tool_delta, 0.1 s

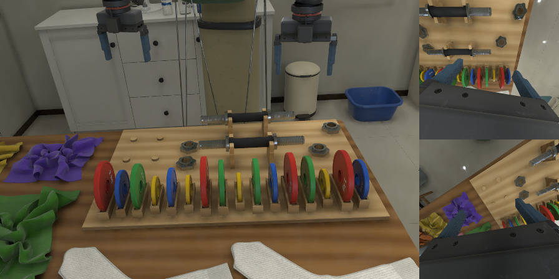R -251 325 966, 0 100 0, 95 0 -30, 110. L 205 345 836, 1 100 -4, 97 -2 -25, 110. Camera 613, -4 54 84, 100 7 0

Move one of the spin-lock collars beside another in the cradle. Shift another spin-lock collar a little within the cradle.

R500500500 L501504505500500497500
